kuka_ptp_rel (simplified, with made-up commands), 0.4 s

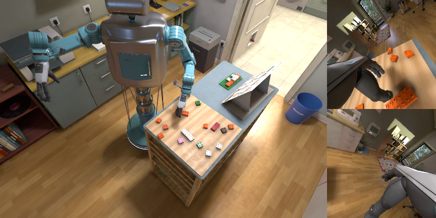R joints 79 55 -36 109 67 -105 38, 476 -318 442, 0 0 -100, 100 0 0, 96, tips 15 -12 123, 21 106 124, 4 106 125. L joints -27 19 15 138 29 -73 -7, 292 301 86, 0 1 -100, -98 21 0, 52, tips 15 -13 125, 24 -81 125, 6 -80 125. Torso joints 432. Base. Camera 1047 257 1099, -60 -5 -80, -8 100 -1

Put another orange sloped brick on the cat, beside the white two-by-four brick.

L: PTP_REL {A1 10.59, A2 -4.68, A3 -18.00, A4 -2.61, A5 -11.03, A6 -4.87, A7 0.11}
L: GRIP(51.8)
